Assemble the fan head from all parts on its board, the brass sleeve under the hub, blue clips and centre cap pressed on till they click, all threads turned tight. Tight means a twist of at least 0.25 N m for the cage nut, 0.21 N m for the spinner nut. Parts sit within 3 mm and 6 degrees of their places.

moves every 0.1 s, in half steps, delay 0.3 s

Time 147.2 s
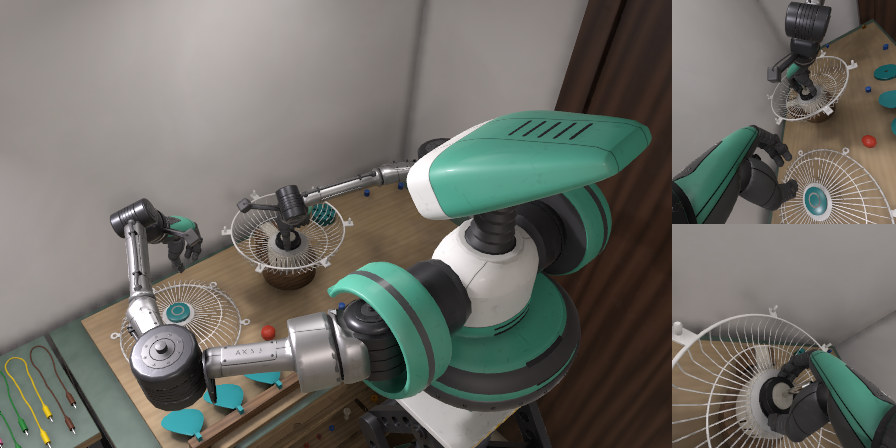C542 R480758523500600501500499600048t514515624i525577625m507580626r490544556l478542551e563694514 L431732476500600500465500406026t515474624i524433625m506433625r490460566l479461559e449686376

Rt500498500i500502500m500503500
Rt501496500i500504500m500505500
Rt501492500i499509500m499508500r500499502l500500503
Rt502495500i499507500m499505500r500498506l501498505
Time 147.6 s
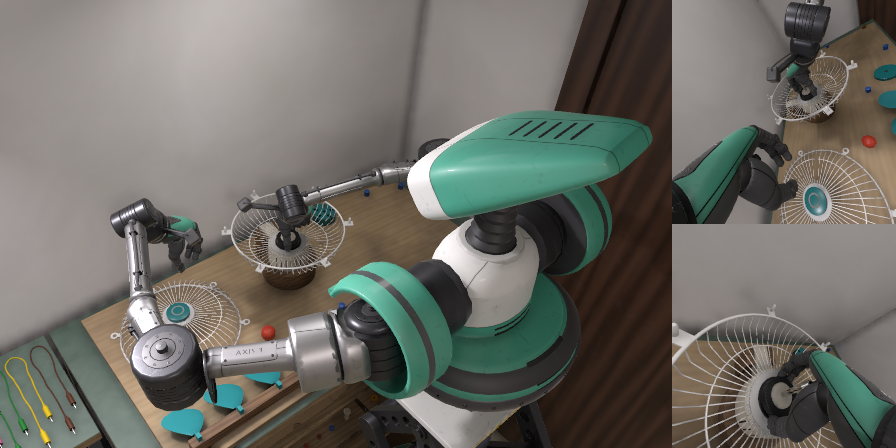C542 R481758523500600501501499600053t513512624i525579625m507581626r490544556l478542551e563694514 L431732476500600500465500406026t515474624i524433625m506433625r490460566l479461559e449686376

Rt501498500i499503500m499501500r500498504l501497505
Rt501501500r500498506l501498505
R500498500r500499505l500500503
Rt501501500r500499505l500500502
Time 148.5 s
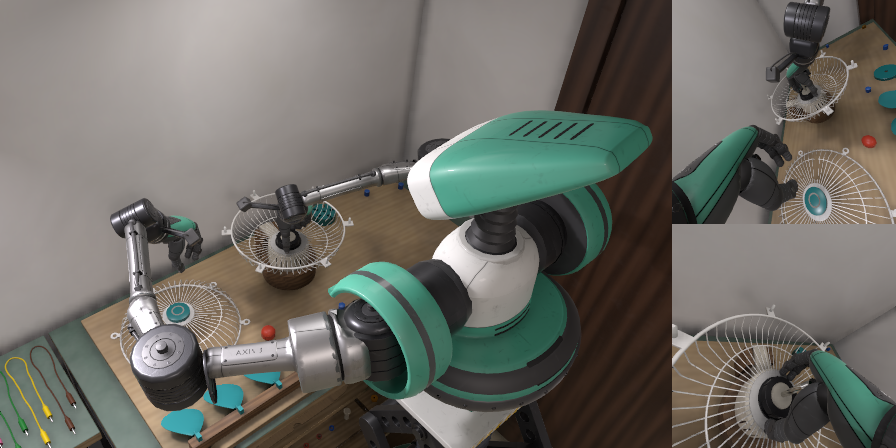C542 R481758523500600501502499600064t515507624i524586626m506587626r490540565l478539559e563694513 L431732476500600500465500406026t515474624i524433625m506433625r490460566l479461559e449686376

R500476500
R501470501
R503470500
R501480499
R499492499
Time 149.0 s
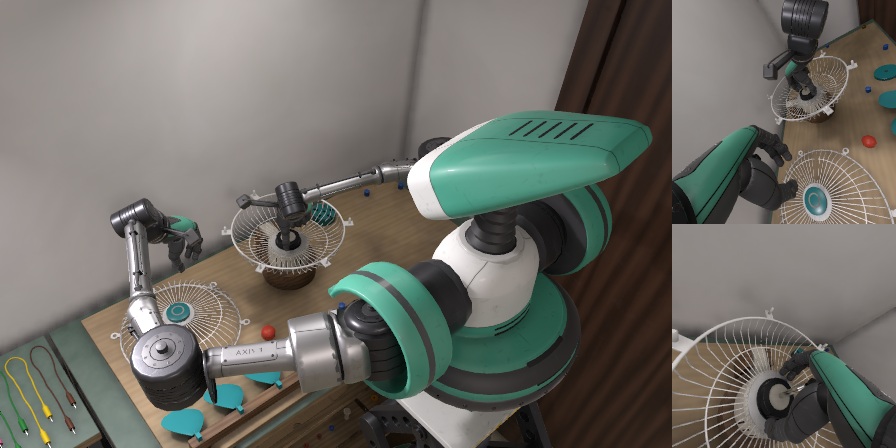C542 R481755523500600501502499600064t515507624i524586626m506587626r490540566l478539560e563693514 L431732476500600500465500406026t515474624i524433625m506433625r490460566l479461559e449686376

hold
hold
R517488503500496500500t500502500i500499500m500498499
R537474506500490500500t500508500i500493500m500493499
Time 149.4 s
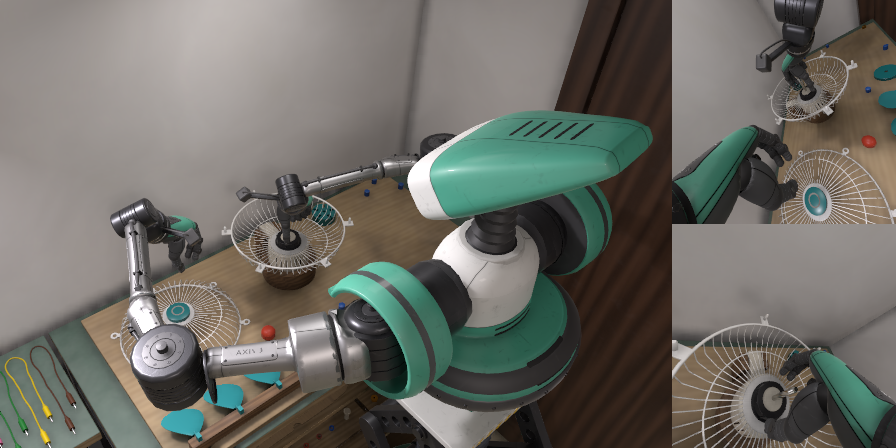C542 R481751523500600501502499600064t515507624i524586626m506587626r490540566l478539560e564692514 L431732476500600500465500406026t515474624i524433625m506433625r490460566l479461559e449686376

R558458510500486500500t500512500i500489500m500488500e564476544
R574450511500482500500t500512500i500488500m500488500e579470548
R585452514500480500500t500510500i500489500m500489500e593474545
R589458516499480499500t500507499i499495499m500496499l501500499e605476540
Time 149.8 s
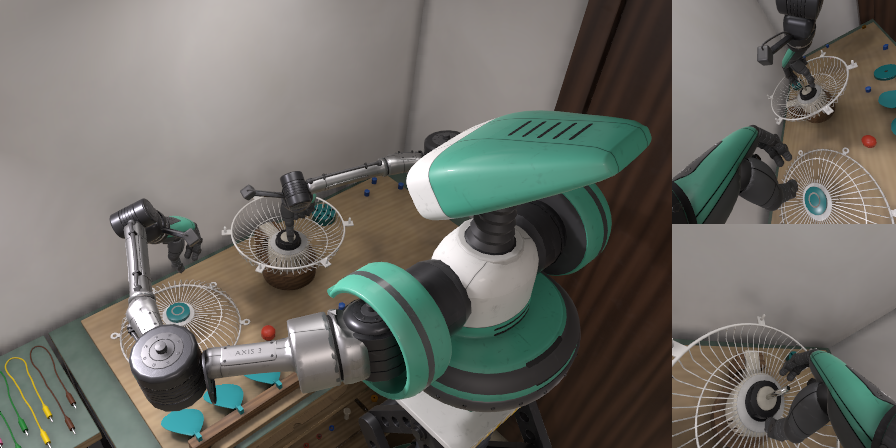C542 R484749523500600501498499600060t515510624i524585626m506584625r490540566l478539560e568691517 L431732476500600500465500406026t515474624i524433625m506433625r490460566l479461559e449686376

R595468516499478499500t500499500i500498500m500499500l501500500e610480531
R598480516499478499500t500502500i500498500m500498500e619486523
R599494517499478499500t501511498i499493499m500493499r500500499l500500499e622490511
R599506517500480500500t500501500i500498500m500499500r500500501l500500501e622494500
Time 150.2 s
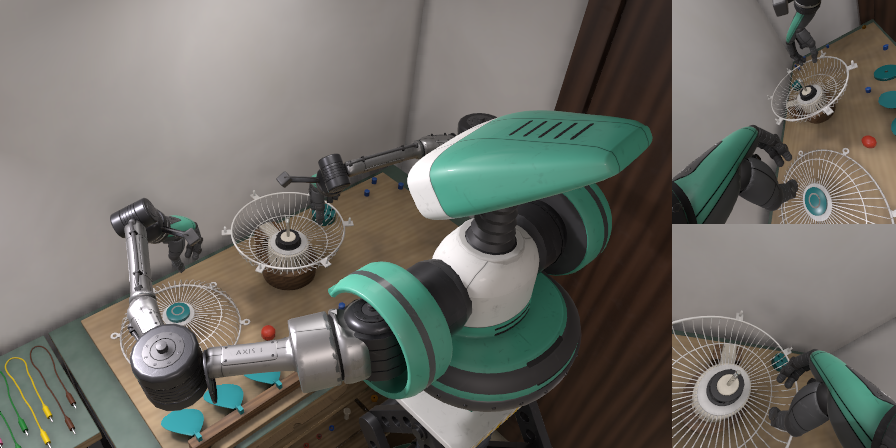C542 R501739526499600501485499599033t515523624i524571625m506571625r490540566l479539559e587685527 L431732476500600500465500406026t515474624i524433625m506433625r490460566l479461559e449686376

R599516517500480500500t500507499i500496499m500497499r499500500l500499500e627498489
R598526516499480499500t499495501i501503501m500502501r500500501l500500501e624498477
R593532514499480499500m500501501
R591538514499480499500m500502501
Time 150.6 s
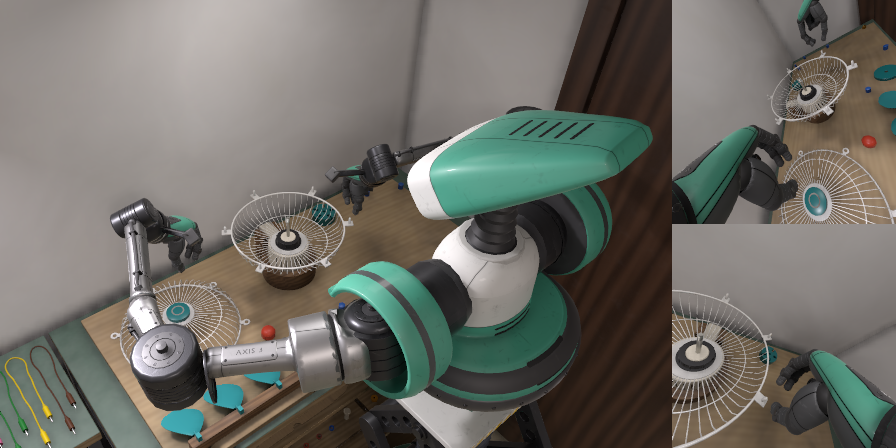C542 R522737530499600501469499595022t516529623i523566625m506567624r490540565l479539559e613683530 L431732476500600500465500406026t515474624i524433625m506433625r490460566l479461559e449686376

R589542516500480500500i500501500
R589544516500480500500
R589546516500480500500
R589544516500480500500
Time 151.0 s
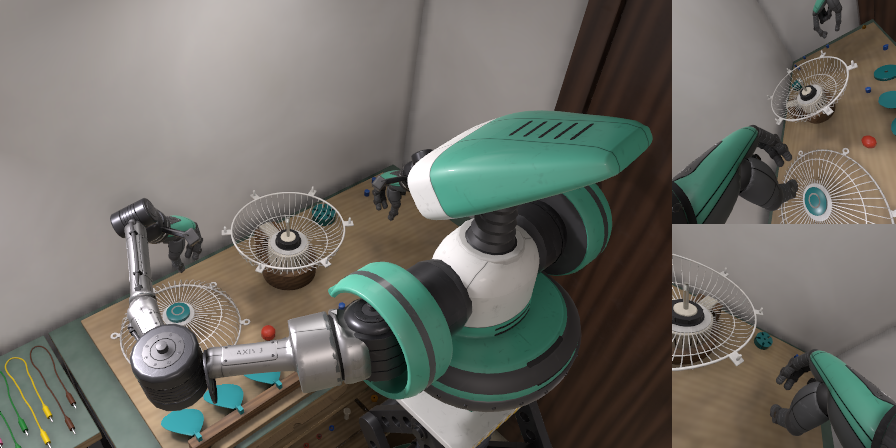C542 R542744533500600500455500589029t515525624i524569626m506569625r490540566l479539560e638683523 L431732476500600500465500406026t515474624i524433625m506433625r490460566l479461559e449686376

R589544516500480500500
R588544514500480500500
R588544514500480500500
R589544516500480500500
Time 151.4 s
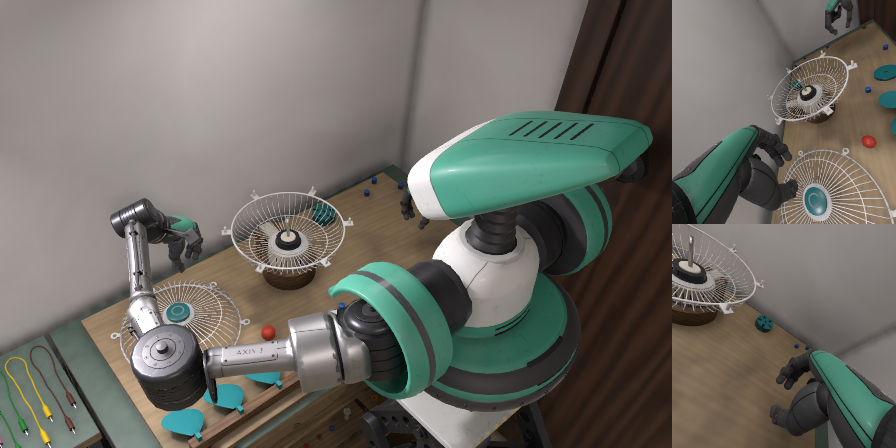C542 R561753536500600500442500581030t515524624i524569625m506569625r490540566l479539560e658681509 L431732476500600500465500406026t515474624i524433625m506433625r490460566l479461559e449686376

R589544516500480500500
R588544517500480500500e517480466
R586546516499480501500
R585544514499480501500
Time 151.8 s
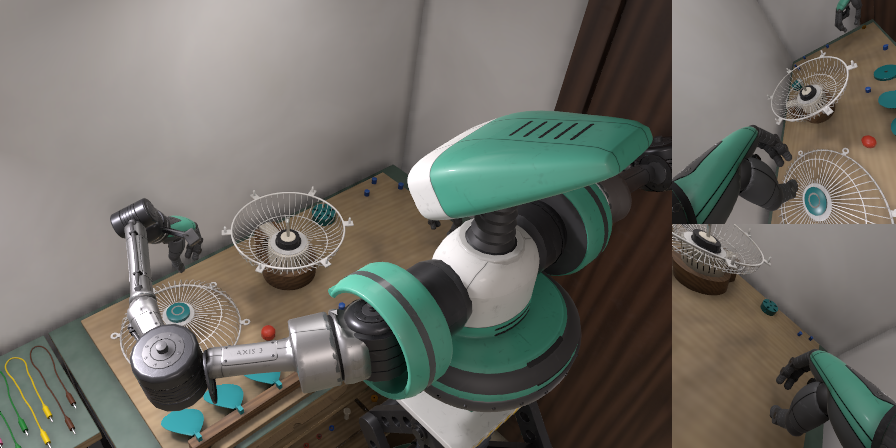C542 R581763539500600500430500572030t515524624i524569625m506569625r490540566l479539560e669676495 L431732476500600500465500406026t515474624i524433625m506433625r490460566l479461559e449686376

R566532513500484500500
R544520510501490499500
R533516507501492499500
R533514507501492499500
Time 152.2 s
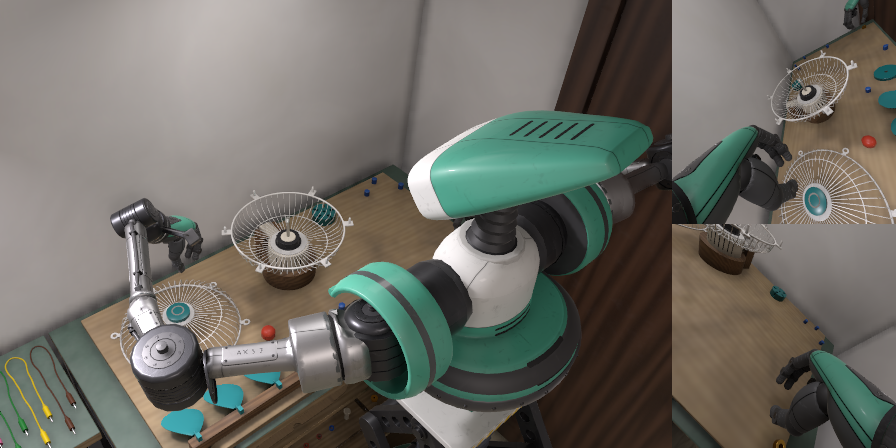C542 R600773542499600499420500560030t515524624i524569625m506569625r490540566l479539560e671669491 L431732476500600500465500406026t515474624i524433625m506433625r490460566l479461559e449686376

R533514504500492500500
R533516504500492500500
R531516506500492500500
R520510503500494500500
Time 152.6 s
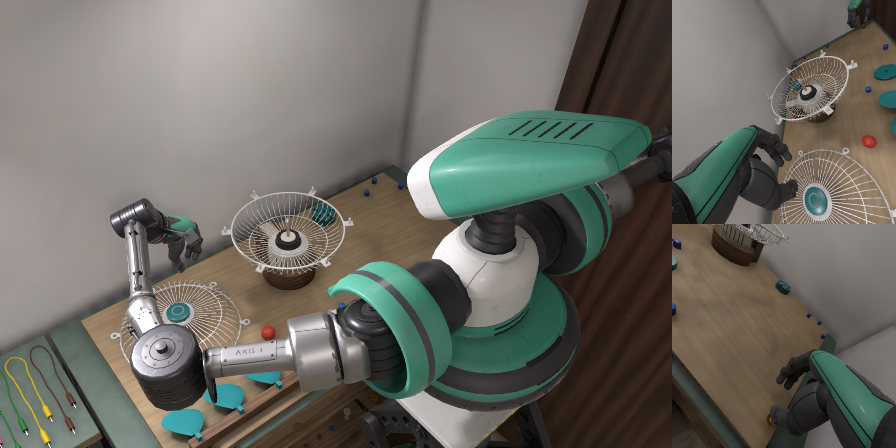C542 R608777544501600500417500555030t515524624i524569625m506569625r490540566l479539560e670668491 L431732476500600500465500406026t515474624i524433625m506433625r490460566l479461559e449686376

hold
hold
hold
hold
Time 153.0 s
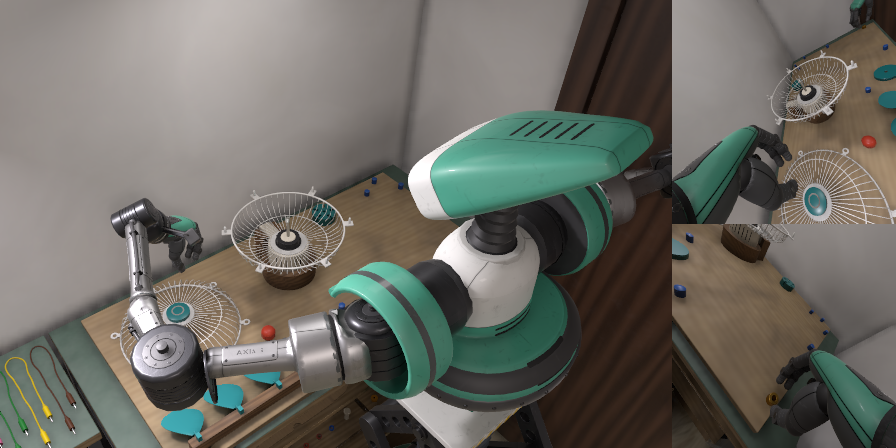C542 R614780545500600500414500551030t515524624i524569625m506569625r490540566l479539560e673674487 L431732476500600500465500406026t515474624i524433625m506433625r490460566l479461559e449686376

R500500500
R501504499
R501508499
R500510497
R501510499
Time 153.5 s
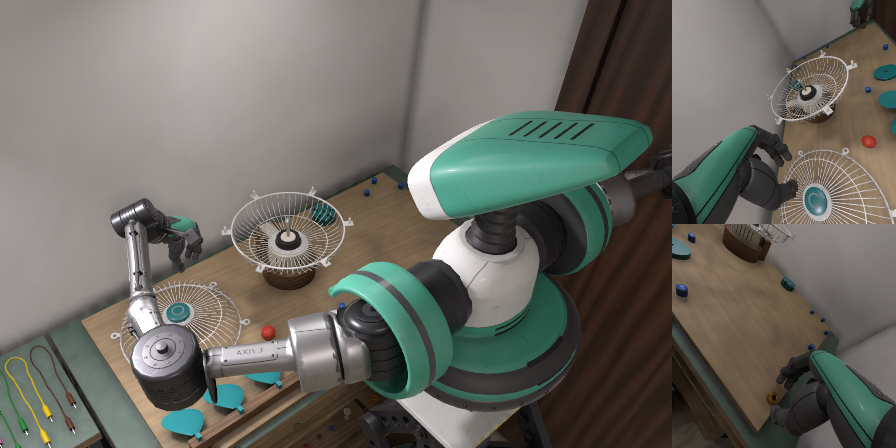C542 R614780545500600500414500551030t515524624i524569625m506569625r490540566l479539560e673674487 L431732476500600500465500406026t515474624i524433625m506433625r490460566l479461559e449686376

R501512499
R500512500
R500510500
R500510500
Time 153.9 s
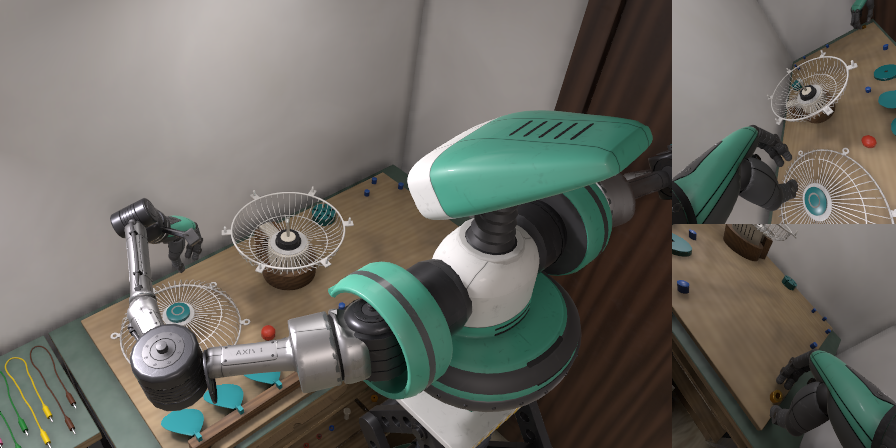C542 R615782544500600500414500551030t515524624i524569625m506569625r490540566l479539560e673675488 L431732476500600500465500406026t515474624i524433625m506433625r490460566l479461559e449686376

R500510500
R500500500
hold
R500500500
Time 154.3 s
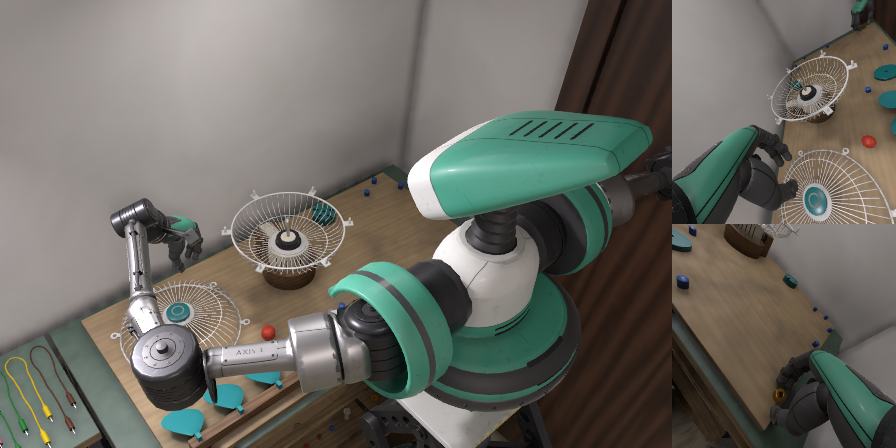C542 R614784544500600500414500551030t515524624i524569625m506569625r490540566l479539560e673676489 L431732476500600500465500406026t515474624i524433625m506433625r490460566l479461559e449686376

hold
hold
Rt500501500
Ri500499500m500499500
R501498499t500505500i500495500m500495500
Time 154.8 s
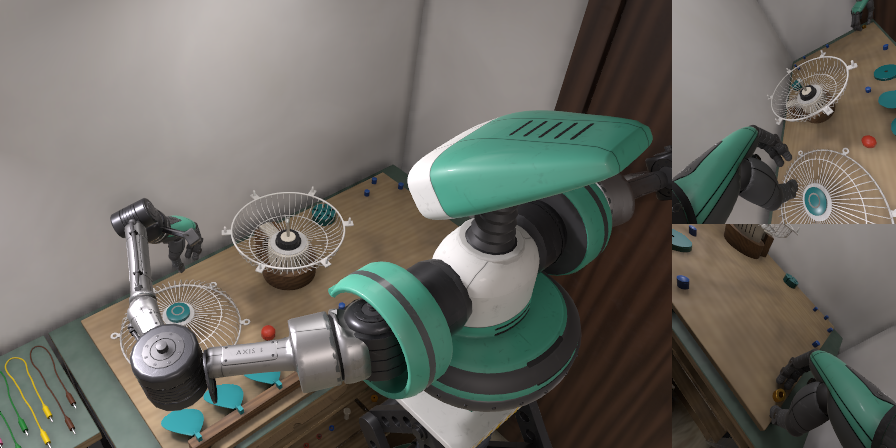C542 R614784544500600500414500551030t515524624i524569625m506569625r490540566l479539560e673676489 L431732476500600500465500406026t515474624i524433625m506433625r490460566l479461559e449686376

R503498497
R503498497i500495500m500495500
Rt500504500i500494500m500495500
Rt500504500i500495500m500495500
Ri500494500m500495500
